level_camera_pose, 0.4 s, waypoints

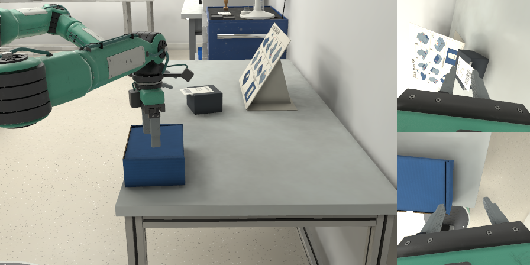R -116 410 1013, 1 100 0, 31 0 -95, 76. L -101 436 1586, 89 40 20, -39 91 -13, 30. Base. Camera 1349, 0 37 93, 100 1 0
R471602503501600500531500405076 L475609647589540520461591487030 B500500500

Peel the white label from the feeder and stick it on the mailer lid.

R474601495501600500506500400076 L474620658594522527479598493030
